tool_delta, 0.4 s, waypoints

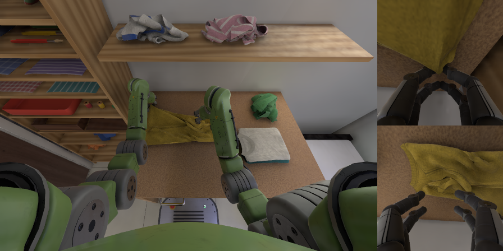R 90 586 422, -4 94 34, -99 1 -14, 58, tips 18 -37 146, 18 37 147, -18 37 146, -18 -37 146. L -246 669 603, -5 90 43, -99 0 -12, 0, tips 19 8 146, 18 -6 146, -18 -4 145, -18 5 144. Base. Head 0 57. Camera 1500, 0 84 54, 100 0 0

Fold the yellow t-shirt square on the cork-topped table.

R496499495497506495502t500500500i500501500m500500500r500500500 L500500500t499475485i500533477m500532479r500469480 B500500500
